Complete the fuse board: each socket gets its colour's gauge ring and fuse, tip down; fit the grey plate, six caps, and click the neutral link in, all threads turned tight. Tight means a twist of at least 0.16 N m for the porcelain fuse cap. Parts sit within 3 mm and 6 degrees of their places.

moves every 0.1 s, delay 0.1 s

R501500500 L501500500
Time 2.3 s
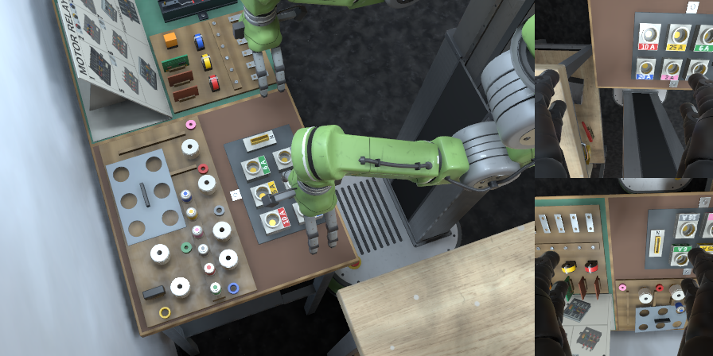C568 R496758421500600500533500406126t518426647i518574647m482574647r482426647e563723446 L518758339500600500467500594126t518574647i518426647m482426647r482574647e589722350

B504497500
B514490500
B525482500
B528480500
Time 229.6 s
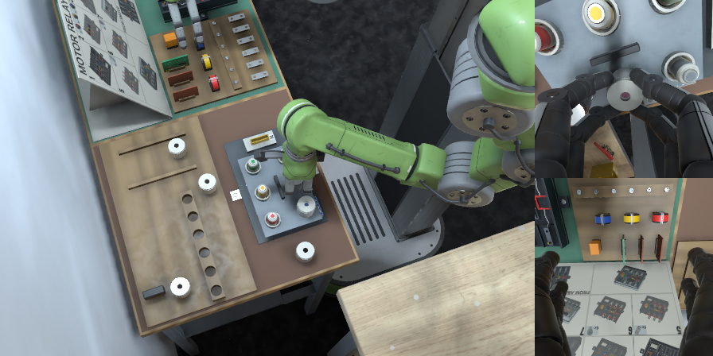C568 R453760451499600500533500406126t518426647i518574647m482574647r482426647e526723448 L515796370500600500489500599015t522514645i518483646m482489645r482514645e589743350

hold
hold
L500500500500500500500t497495498i500511496m500507497r500493497
hold
hold
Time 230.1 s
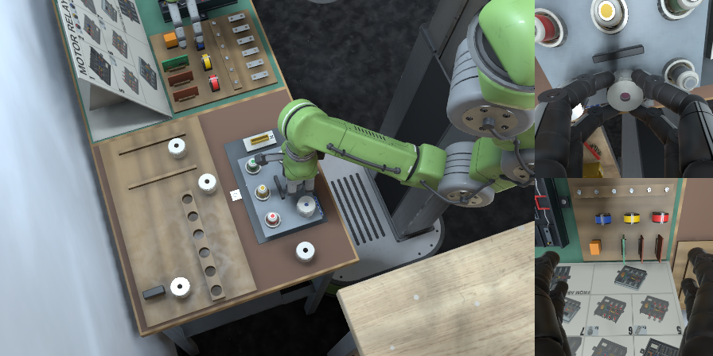C568 R453760451499600500533500406126t518426647i518574647m482574647r482426647e526723448 L515796370500600500489500599015t522514645i518483646m482489645r482514645e589743350

hold
Lt499497499i500507498m500504499r500496499
L500499501499501500500t500499500i500501500m500501500r500499500
Lt500501500i500499500m500499500r500501500
L499500500500500500500t499502500i500499500m500498500r500502500
L499500500t499503500i500499500m500498500r500503500
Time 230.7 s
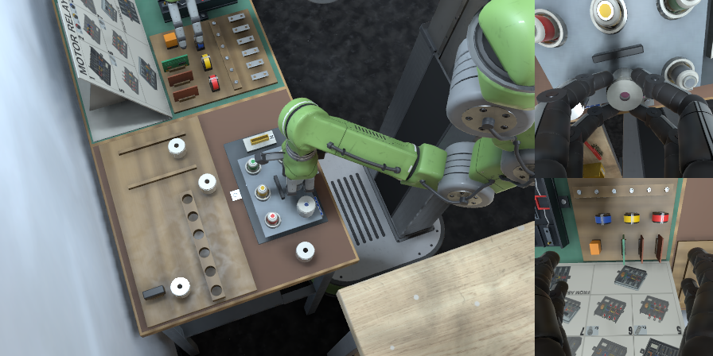C568 R453760451499600500533500406126t518426647i518574647m482574647r482426647e526723448 L515796370500600500490500599017t523515645i518481646m482488645r482514645e589742350

Lt499504500i500498500m500497500r500504500
Lt498508501i500494500m500490501r500509501
Lt497509501i500492500m500487501r500510501
Lt497508501i500495500m500487501r500511501
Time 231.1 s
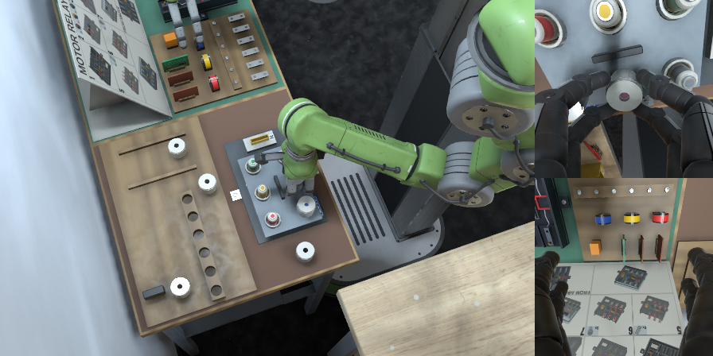C568 R453760451499600500533500406126t518426647i518574647m482574647r482426647e526723448 L515796371500600500490500600030t521522646i518476646m482480646r482521645e589743350

Lt498503500i500499500m500493500r500504501
Lt499500500m500499500r500500501
hold
hold
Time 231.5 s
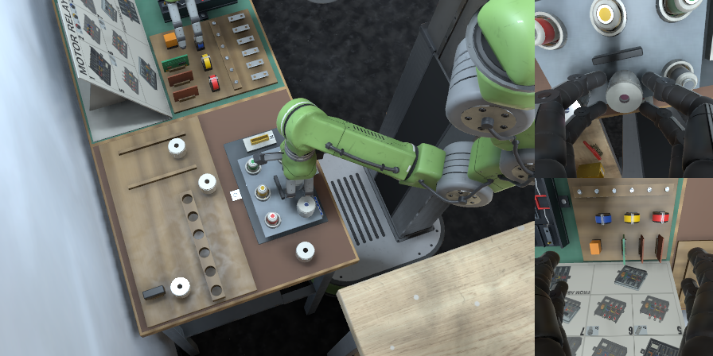C568 R453760451500600500533500406126t518426647i518574647m482574647r482426647e526723448 L515796370500600500490500599034t519525646i518475646m482474646r482525647e589743350

hold
L501491500500498500500m500501501
L501482499500494500500
L502479491500478500500
L504481481500460500500
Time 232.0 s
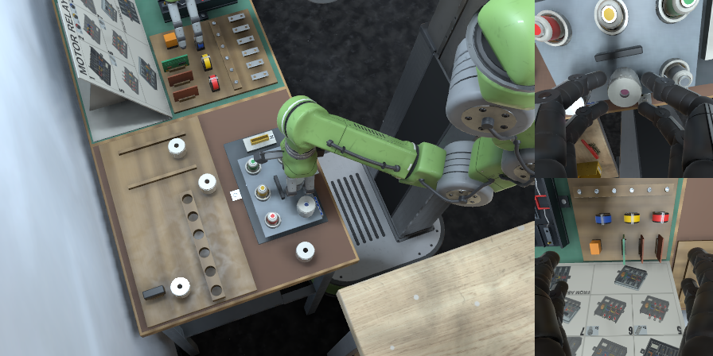C568 R453760451500600500533500406126t518426647i518574647m482574647r482426647e526723448 L515791370500600500482500598034t519525646i518475646m482475647r482524647e589741351

L504486473500450500500
L504492469500447500500
L505496467500446499500
L505499466499446499500
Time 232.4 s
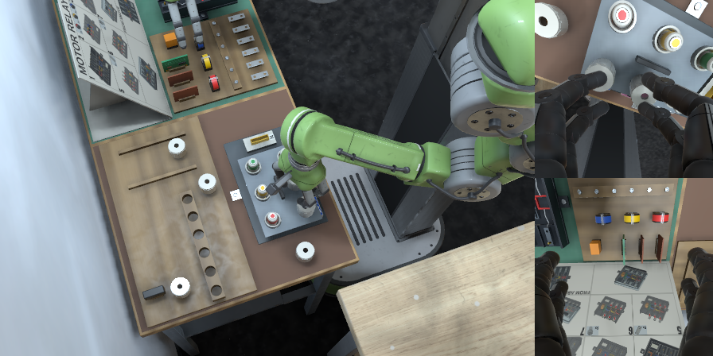C568 R453760451500600500533500406126t518426647i518574647m482574647r482426647e526723448 L516786358499600501421499561034t519525646i518475646m482475647r482524647e592742353

L504500466499446500500
L504501466499445500500
L504502466499446500500
L504505467499446499500
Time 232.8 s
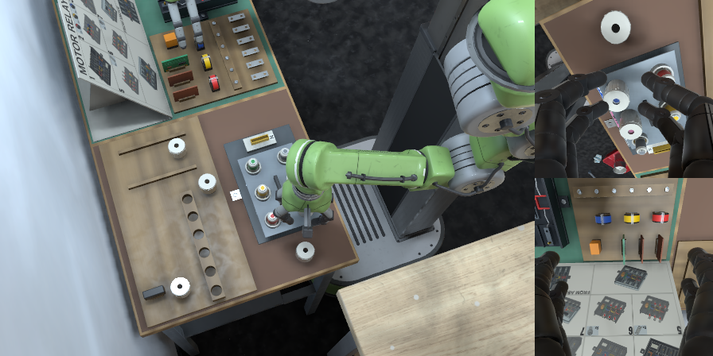C568 R453760451500600500533500406126t518426647i518574647m482574647r482426647e526723448 L518786344499600501401500485034t519525646i518475646m482475647r482524647e591744357

L504511471499448499500
L503517476500453500500
L502520486499470500500
L501519495499486500500
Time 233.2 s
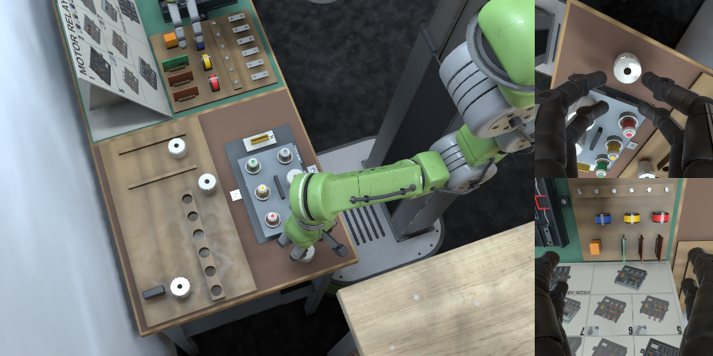C568 R453760451500600500533500406126t518426647i518574647m482574647r482426647e526723448 L519791332500600501436500423034t519525646i518475646m482475647r482524647e589748359

L501512500
hold
hold
hold
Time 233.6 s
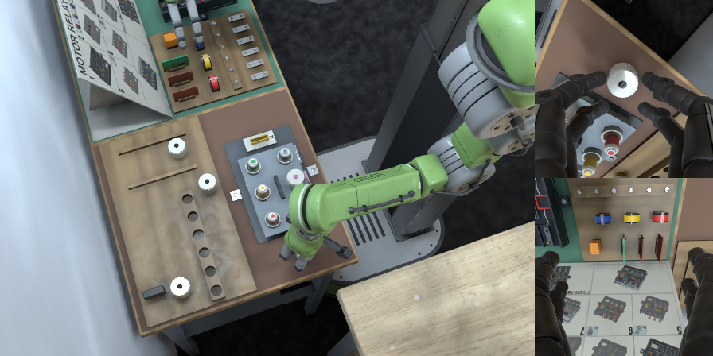C568 R453760451500600500533500406126t518426647i518574647m482574647r482426647e526723448 L519796332500600500441500419034t519525646i518475646m482475647r482524647e589749359

L502504500
L503510500
L502513500
L501512500
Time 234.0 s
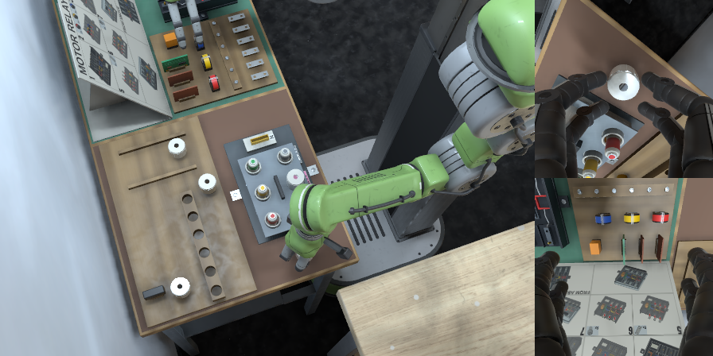C568 R453760451500600500533500406126t518426647i518574647m482574647r482426647e526723448 L519799332500600500441500420034t519525646i518475646m482475647r482524647e590750360

L501509500
L501505500
L501502500
hold
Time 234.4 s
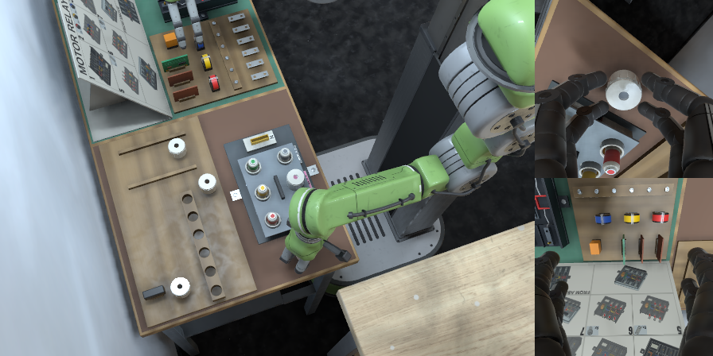C568 R453760451500600500533500406126t518426647i518574647m482574647r482426647e526723448 L519802332500600500441500420034t519525646i518475646m482475647r482524647e590750360

hold
Lt500498501i500502501m500504500r500497500
Lt500496501i500504501m500506500r500495500
Lt500496500i500504500r500495500
Lt500494500i500506500m500505500r500495500
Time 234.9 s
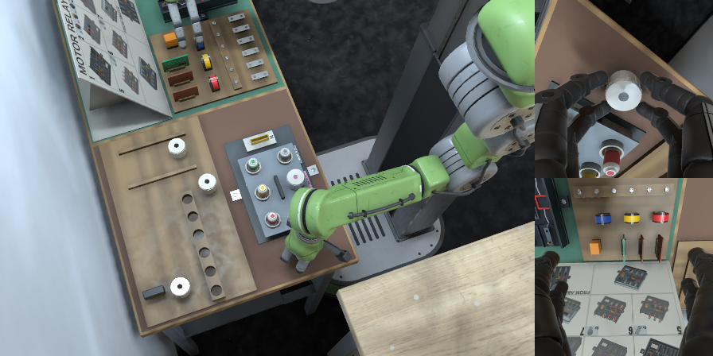C568 R453760451500600500533500406126t518426647i518574647m482574647r482426647e526723448 L519802332500600500441500420028t519522647i518478647m482480647r482521647e590750360

Lt500497500i500503500m500501500r500499500
Lt500495498i500506498m500507497r500494498
Lt500492497i500512496m500513495r500488496
Lt500491496i500514495m500515494r500486495
